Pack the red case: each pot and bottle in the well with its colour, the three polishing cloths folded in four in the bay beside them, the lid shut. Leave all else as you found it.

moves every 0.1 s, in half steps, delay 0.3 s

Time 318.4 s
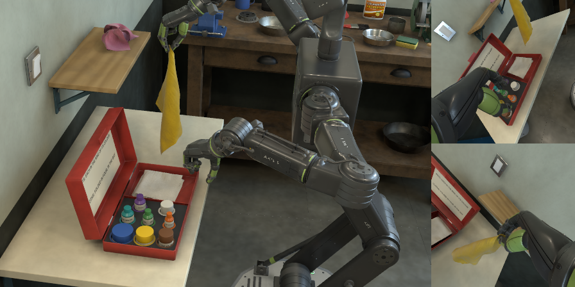C532 R475685685486599498403485482000t517545622i523557625m506553624r490543556l478542551e547645756 L503727577494600506571509430040t515481624i524426625m506425625r490460566l478461560e587688520

hold
hold
hold
hold
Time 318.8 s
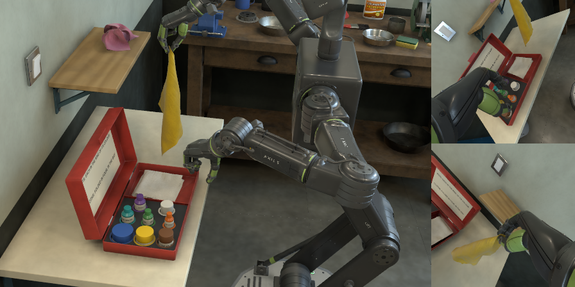C532 R475685685486599497403486482000t517545622i523557625m506553624r490543556l478542551e547645756 L503727577494600506571509430040t515481624i524426625m506425625r490460566l478461560e587688520

hold
hold
hold
hold
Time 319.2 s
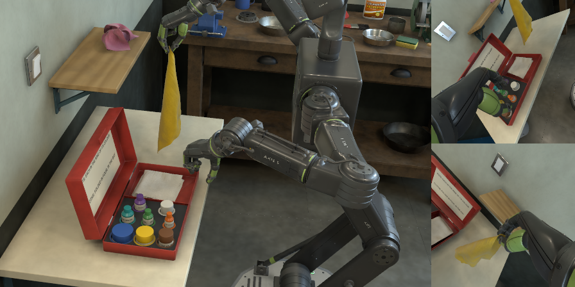C532 R475685685486599497403486482000t517545622i523557625m506553624r490543556l478542551e547645756 L503727577494600506571509430040t515481624i524426625m506425625r490460566l478461560e587688520

hold
hold
hold
hold
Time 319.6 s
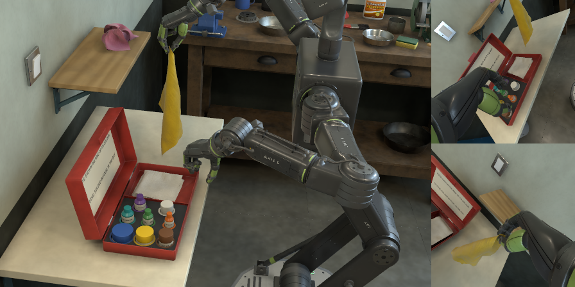C532 R475685685486599497403486482000t517545622i523557625m506553624r490543556l478542551e547645756 L503727577494600506571509430040t515481624i524426625m506425625r490460566l478461560e587688520

hold
hold
hold
hold
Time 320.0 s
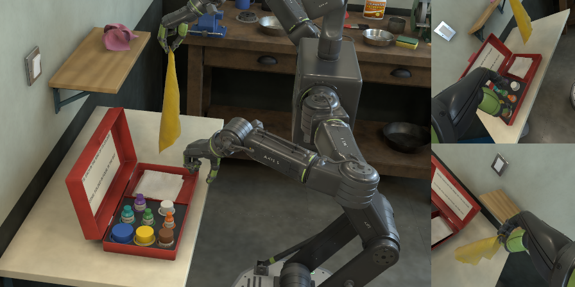C532 R475685685486599497403486482000t517545622i523557625m506553624r490543556l478542551e547645756 L503727577494600506571509430040t515481624i524426625m506425625r490460566l478461560e587688520

hold
hold
hold
hold
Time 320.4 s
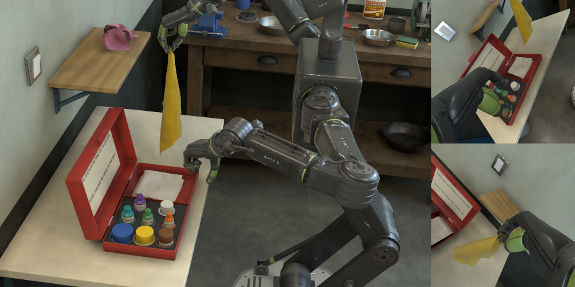C532 R475685685486599497403486482000t517545622i523557625m506553624r490543556l478542551e547645756 L503727577494600506571509430040t515481624i524426625m506425625r490460566l478461560e587688520

hold
hold
hold
hold
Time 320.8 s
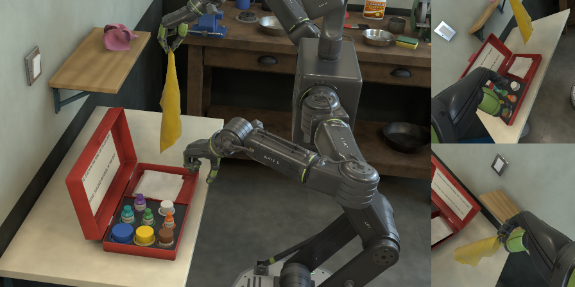C532 R475685685486599497403486482000t517545622i523557625m506553624r490543556l478542551e547645756 L503727577494600506571509430040t515481624i524426625m506425625r490460566l478461560e587688520

hold
hold
hold
hold
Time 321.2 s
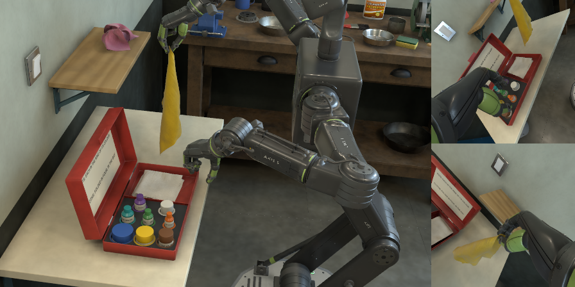C532 R475685685486599497403486482000t517545622i523557625m506553624r490543556l478542551e547645756 L503727577494600506571509430040t515481624i524426625m506425625r490460566l478461560e587688520

hold
hold
hold
hold
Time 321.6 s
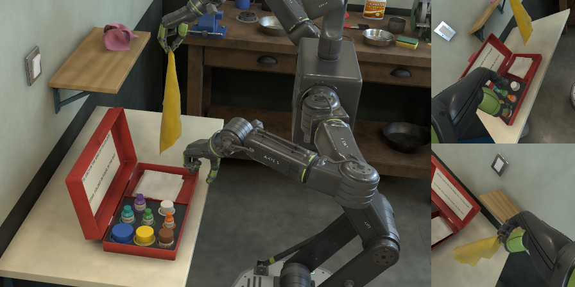C532 R475685685486599497403486482000t517545622i523557625m506553624r490543556l478542551e547645756 L503727577494600506571509430040t515481624i524426625m506425625r490460566l478461560e587688520

hold
hold
hold
hold
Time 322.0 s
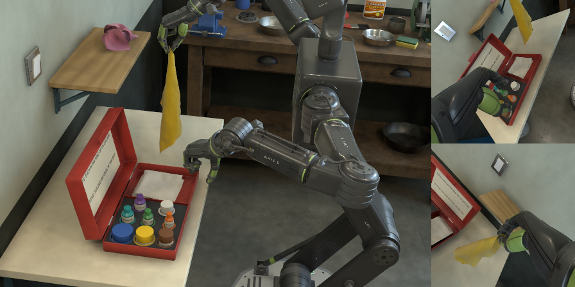C532 R475685685486599497403486482000t517545622i523557625m506553624r490543556l478542551e547645756 L503727577494600506571509430040t515481624i524426625m506425625r490460566l478461560e587688520

hold
hold
hold
hold
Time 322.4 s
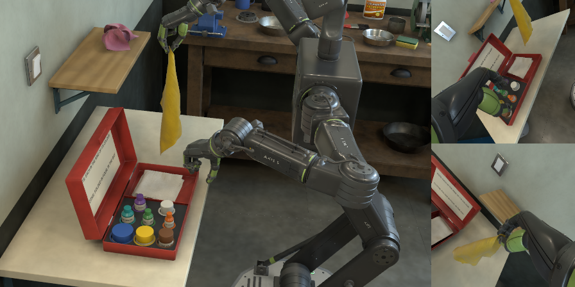C532 R475685685486599497403486482000t517545622i523557625m506553624r490543556l478542551e547645756 L503727577494600506571509430040t515481624i524426625m506425625r490460566l478461560e587688520

hold
hold
hold
hold
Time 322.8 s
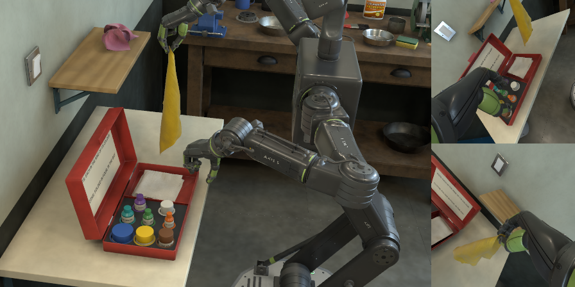C532 R475685685486599497403486482000t517545622i523557625m506553624r490543556l478542551e547645756 L503727577494600506571509430040t515481624i524426625m506425625r490460566l478461560e587688520

hold
hold
hold
hold
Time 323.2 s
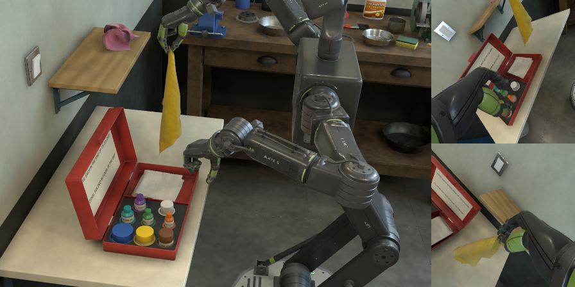C532 R475685685486599497403486482000t517545622i523557625m506553624r490543556l478542551e547645756 L503727577494600506571509430040t515481624i524426625m506425625r490460566l478461560e587688520

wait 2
R501498502500504500500
R501496502500508500500
R501496502498514499500e502482486
R504496501498520499500
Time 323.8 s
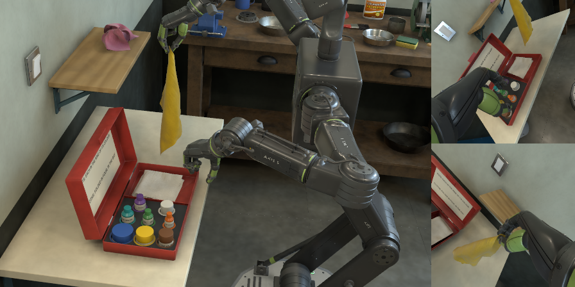C532 R475685685486599497403486482000t517545622i523557625m506553624r490543556l478542551e547645756 L503727577494600506571509430040t515481624i524426625m506425625r490460566l478461560e587688520

R504494501498526499500
R501494502499532498500
R501494502499532498500
R502494501499532498500
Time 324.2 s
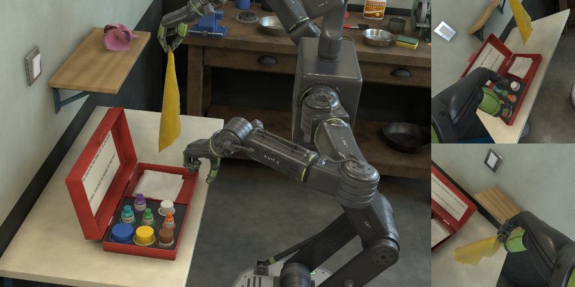C532 R475685685487599498401487494000t517545622i523557625m506553624r490543556l478542551e547642753 L503727577494600506571509430040t515481624i524426625m506425625r490460566l478461560e587688520

R501494502498532499500
R501494502498532499500
R502494501499532498500
R502494501499532498500
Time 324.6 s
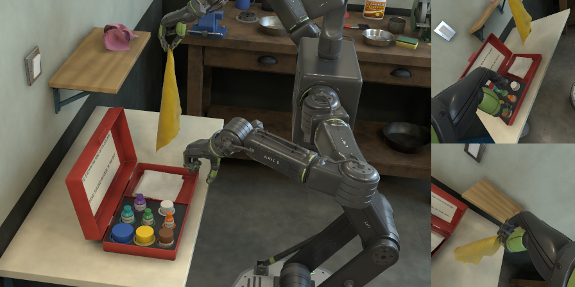C532 R474684685488599500402488518000t517545622i523557625m506552624r490543556l478542551e545638747 L503727577494600506571509430040t515481624i524426625m506425625r490460566l478461560e587688520

R501494502498532499500
R503494503496532499500
R501494502497532497500e496486462
R501494502499532498500
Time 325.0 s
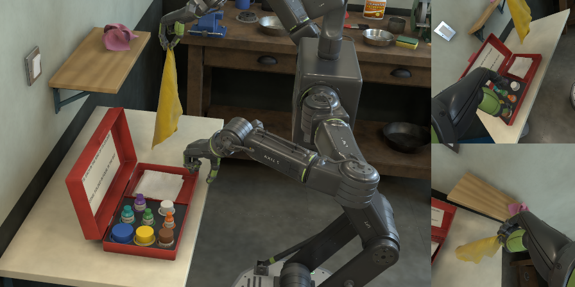C532 R474683685490599502409490541000t517545622i523557625m506552624r490543556l478542551e544635740 L503727577494600506571509430040t515481624i524426625m506425625r490460566l478461560e587688520

R502494501499532498500
R502494501498532499500
R501496502498532499500
R501496502499532498500
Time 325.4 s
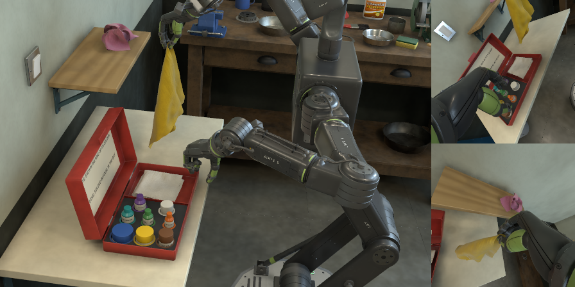C532 R474683685492600502420492559000t517545622i523558625m506552624r490543556l478542551e543632733 L503727577494600506571509430040t515481624i524426625m506425625r490460566l478461560e587688520

R501494502499532498500
R501494502499532498500
R503494503496532499500
R503494503496532499500
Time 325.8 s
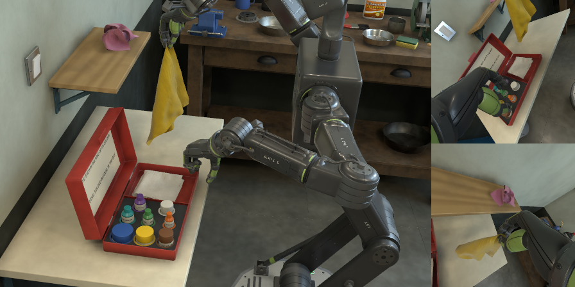C532 R474682685494600503439494579000t518545622i523558625m506552624r490543556l478542551e540631725 L503727577494600506571509430040t515481624i524426625m506425625r490460566l478461560e587688520

R501494502499532498500
R501496502499532498500
R501496502498532499500
R501494502498532499500
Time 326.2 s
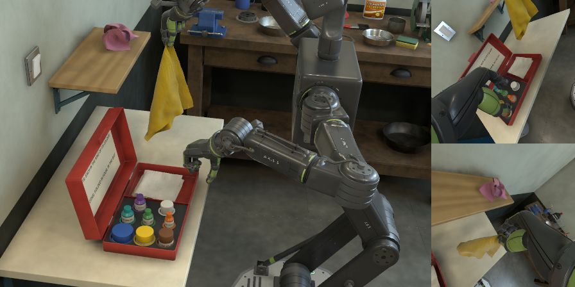C532 R474681685496600502459496591000t518545622i523558625m506552624r490543556l478542551e538632719 L503727577494600506571509430040t515481624i524426625m506425625r490460566l478461560e587688520

R501494502499532498500
R501494502499532498500
R503494503498532499500e490508466
R503496503496530499500e498502462
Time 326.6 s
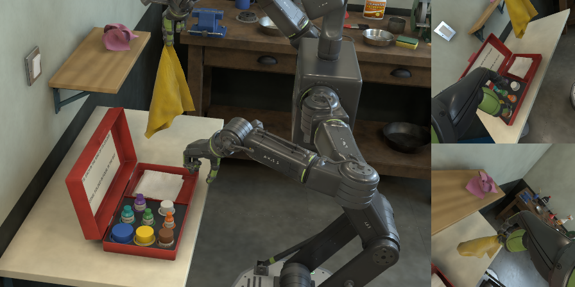C532 R474680685497600502482498598000t518545622i523558625m506552624r490543556l478542551e535634713 L503727577494600506571509430040t515481624i524426625m506425625r490460566l478461560e587688520

R503496503497528497500e503498457
R503494503499524498500e506498456
R501494502500516500500
R501496502499510502500e502500478
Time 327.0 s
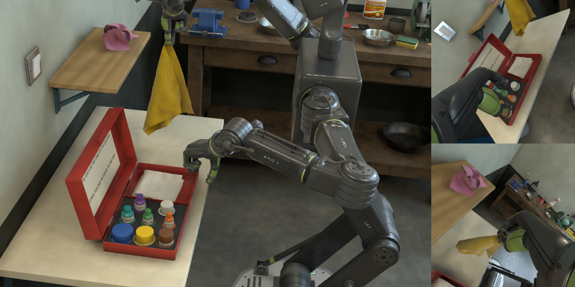C532 R474680685499600501502499600000t518545622i523558625m506551624r490543556l478542551e533635706 L503727577494600506571509430040t515481624i524426625m506425625r490460566l478461560e587688520

hold
hold
hold
hold
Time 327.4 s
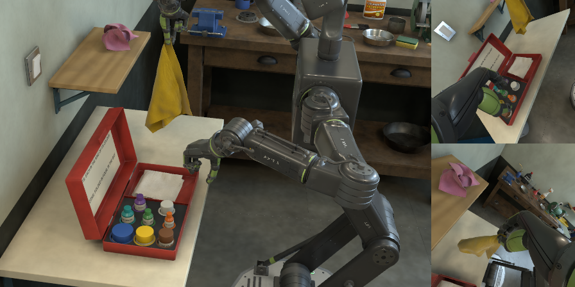C532 R473679685500600500516500599000t518545622i523558625m506551624r490543556l478542551e534635700 L503727577494600506571509430040t515481624i524426625m506425625r490460566l478461560e587688520

hold
hold
hold
hold
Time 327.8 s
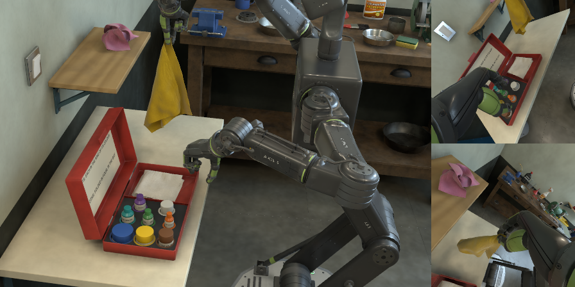C532 R473679685500600500516500599000t518545622i523558625m506551624r490543556l478542551e535635699 L503727577494600506571509430040t515481624i524426625m506425625r490460566l478461560e587688520

hold
hold
hold
hold
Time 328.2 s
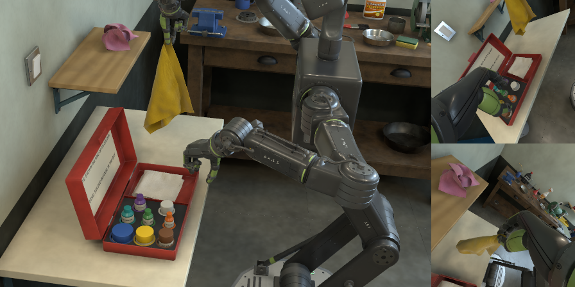C532 R473679685500600500516500599000t518545622i523558625m506551624r490543556l478542551e535635699 L503727577494600506571509430040t515481624i524426625m506425625r490460566l478461560e587688520

hold
hold
hold
hold
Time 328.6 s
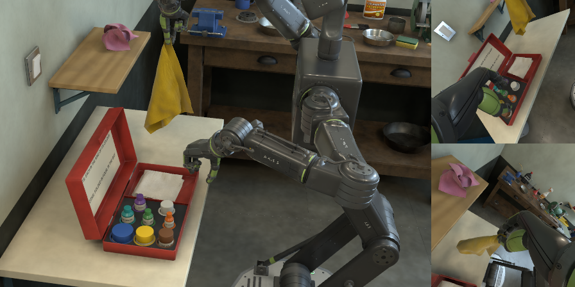C532 R473679685500600500516500599000t518545622i523558625m506551624r490543556l478542551e535635699 L503727577494600506571509430040t515481624i524426625m506425625r490460566l478461560e587688520

hold
hold
hold
L499498510500498500500
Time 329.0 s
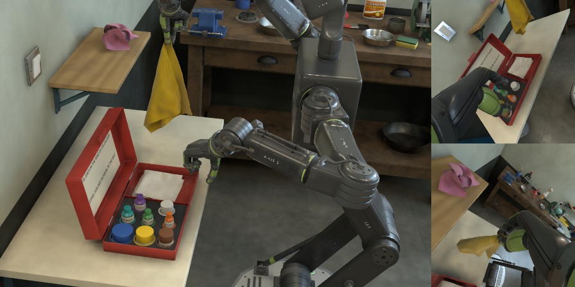C532 R473679685500600500516500599000t518545622i523558625m506551624r490543556l478542551e535635699 L503727577494600506571509430040t515481624i524426625m506425625r490460566l478461560e587688520

L497498520502496499500
L493498533504494499500t500495500i500503500m500502500r500500499l501500499
L489500547507492498500t500500501i500501500m500499500l501500500
L486500560509490498500t500496500i500502500m500502500l500500499
L484500568509488498500t500501500i500499500m500501500l500499500
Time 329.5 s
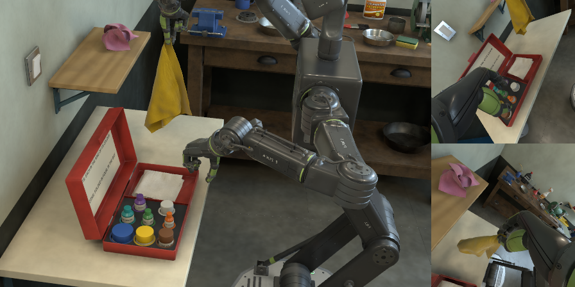C532 R473679685500600500516500599000t518545622i523558625m506551624r490543556l478542551e535635699 L503727579494600507572509431040t515481624i524426625m506425625r490460566l478461560e586688520

L483500572511488497500l500500501
R504498501 L482500574511488497500i501500500l500500501
L482500574511486497500i500501500
L483500572511486497500t500498500
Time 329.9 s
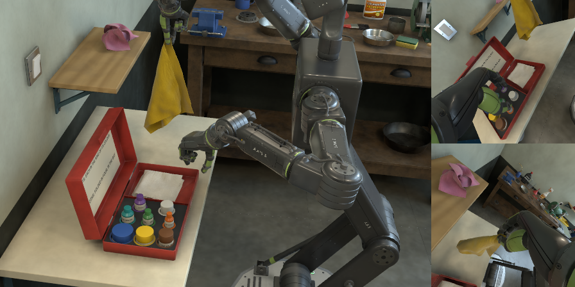C532 R473679685499600500516500599000t518545622i523558625m506551624r490543556l478542551e535635699 L499727591495599512577511437036t515478624i524428625m506427625r490460566l479461559e576689519

L483500572511486497500t500499500m500501500
L483500572509488498500m501500500
L485502572509488498500m500501500
L485502572511486497500
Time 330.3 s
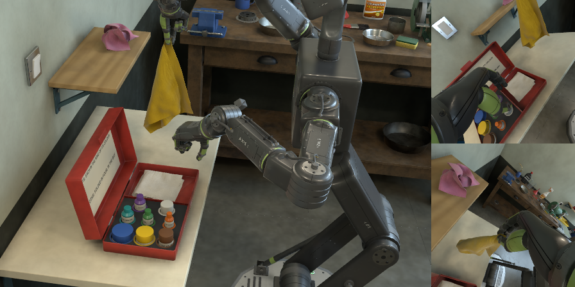C532 R473679685500600500516500599000t518545622i523558625m506551624r490543556l478542551e535635699 L496728604496598519582513445037t515479624i524428625m506427625r490460566l479461560e561690522

L488500567514484495500e435506534
L492500560514482495500
L497498551516480496500
L503498544516478494500
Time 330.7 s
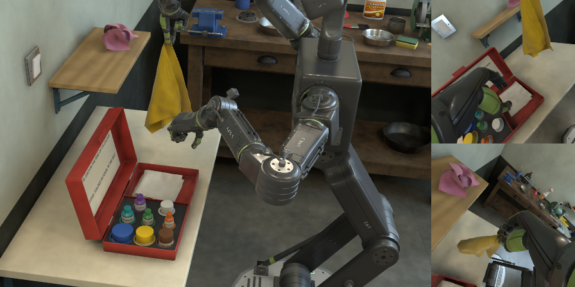C532 R473679685500600500516500599000t518545622i523558625m506551624r490543556l478542551e535635699 L491729620496597525587515454035t515478624i524428625m506428625r490460566l478461560e545693528

L508500539518478495500
L510500538518476495500
L511500536519474493500
L509498536521476493500
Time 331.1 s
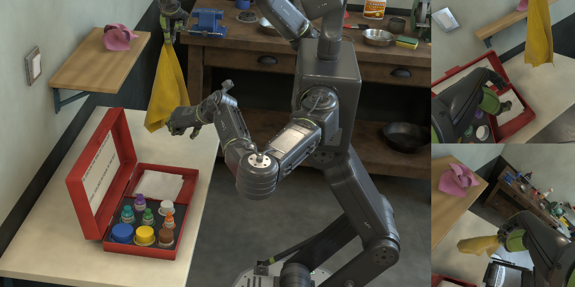C532 R473679685500600500516500599000t518545622i523558625m506551624r490543556l478542551e535635699 L489729633496593536594516470035t515478624i524428625m506428625r490460566l478461560e534695534

L509500536520476495500
L511500534518476495500
L513498537519476493500
L511500536519474493500
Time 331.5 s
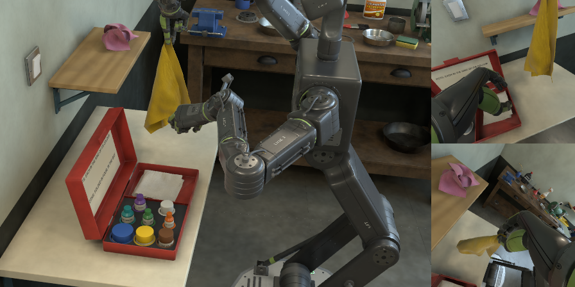C532 R473679685500600500516500599000t518545622i523558625m506551624r490543556l478542551e535635699 L491729641492587548598514490035t515478624i524428625m506428625r490460566l478461560e528700539

L511500536519474493500
L511500536519476493500
L511500534518478495500
L510502534518476495500
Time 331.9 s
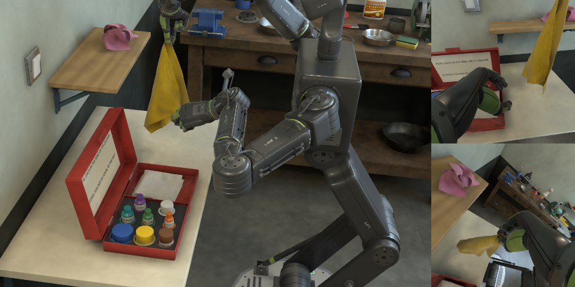C532 R473679685500600500516500599000t518545622i523558625m506551624r490543556l478542551e535635699 L492729649486581558599509510035t515478624i524428625m506428625r490460566l478461560e521705548

L510502534518476495500e477526554
L508502531516478494500
L508502531516478494500
L508502531516478494500
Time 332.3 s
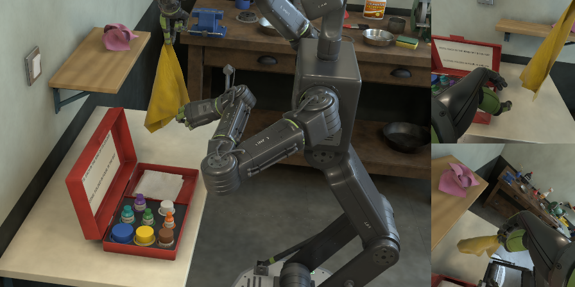C532 R473679685500600500516500599000t518545622i523558625m506551624r490543556l478542551e535635699 L494729656479573565596502529035t515478624i524428625m506428625r490460566l478461560e515712559

L508500531518478495500
L508500531518478495500
L509502529514480493500
L508502525512484495500
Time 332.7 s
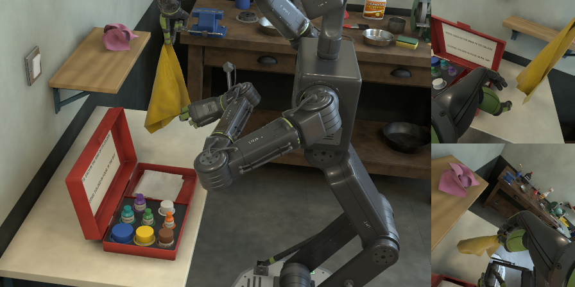C532 R473679685500600500516500599000t518545622i523558625m506551624r490543556l478542551e535634699 L495729663471565570590493544035t515478624i524428625m506428625r490460566l478461560e511718571

L506500516509488498500e497508528
L504498509506492500500
L503496505
hold
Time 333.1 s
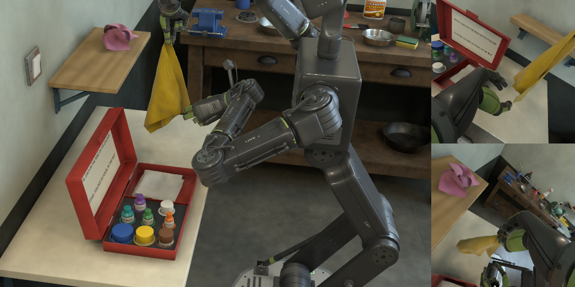C532 R473679685500600500516500599000t518545622i523558625m506551624r490543556l478542551e535634699 L496730669463558572582484555035t515478624i524428625m506428625r490460566l478461560e510724582

hold
hold
hold
L502500501
hold
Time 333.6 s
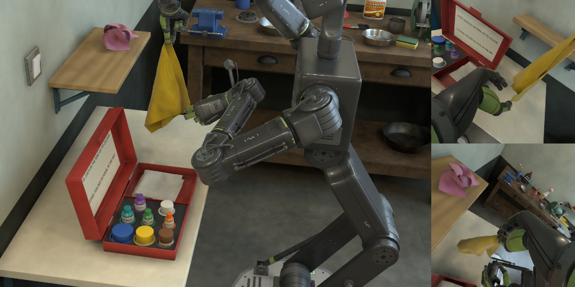C532 R473679685500600500516500599000t518545622i523558625m506551624r490543556l478542551e535634699 L496730670461557572580482558035t515478624i524428625m506428625r490460566l478461560e510724585

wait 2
L501500502
L501500504
L499502510
L498504514
L497506518
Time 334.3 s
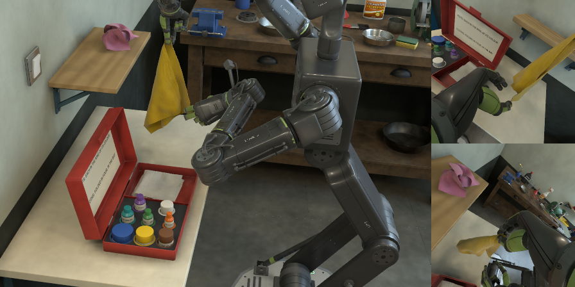C532 R473679685500600500516500599000t518545622i523558625m506551624r490543556l478542551e535634699 L496730670461557572580482558035t515478624i524428625m506428625r490460566l478461560e510724585

L497508520
L497508520
L497508520
L497508520
